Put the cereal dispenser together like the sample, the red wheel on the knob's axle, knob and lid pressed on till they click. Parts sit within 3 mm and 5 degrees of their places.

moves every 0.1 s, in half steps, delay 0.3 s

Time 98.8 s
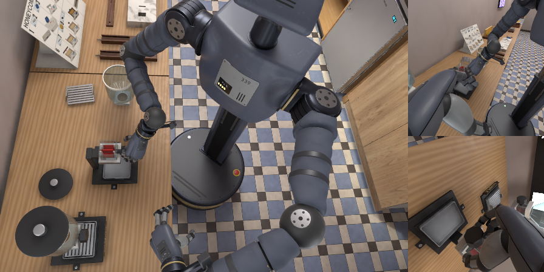C565 R466761349436573523508537407037t515511624i515583625m507543574r490541564l478540557e466727432 L514708277538576552574508434076t515499624i523408625m507408626r490460565l479461559e577651269

R522478502r500499501
R510488501l500500501
hold
R500500500l500499501
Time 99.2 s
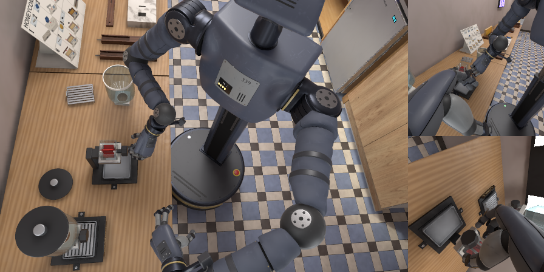C565 R473755350436573523508537407037t515511625i515582625m507543574r490541566l479540558e468729429 L514708277538576552574508434076t515499624i523408625m507408626r490460565l479461559e577651269

hold
Ri500501500
Rt500495500i501508499m499501505r500500501
Rt500479498i502524495m498513524r499502514l501499505
Rt500464491i504533490m497546540r497524541l499507529
Rt499462485i505537484m498577529r496566544l494541545
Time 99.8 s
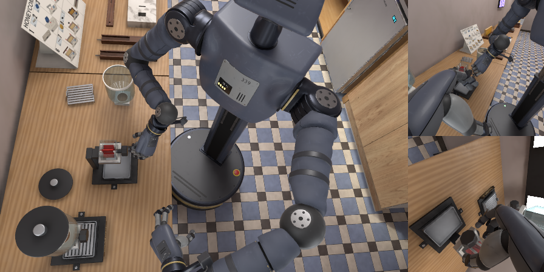C565 R474754350436573524508537407037t515511625i515582625m507543574r490540566l479539560e468730428 L514708277538576552574508433076t515499624i523408625m507408626r490460565l479461559e577651269

Rt500473484i504525486m499572507r497585521l489578523
Rt499487489r500564497l492577493
Rt501495494m501515494r502524492l496541482
Rr501509494l501513489
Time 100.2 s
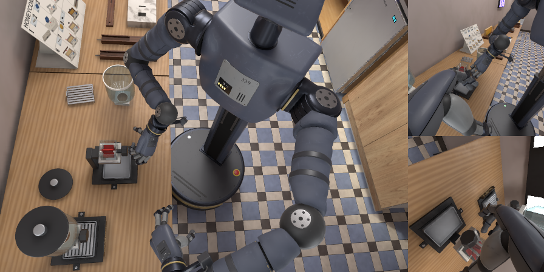C565 R474754350436573524508537407096t514472615i519623612m503603617r486583615l475561602e468730429 L514708277538576552574508433076t515499624i523408625m507408626r490460565l479461559e577651269

R500496500r500503499l501504496
R504480501501500498500t500504503i500498502m500499501
R499460504499500496500t500502501
R467450511498502487500t500504503i500497502m500498501
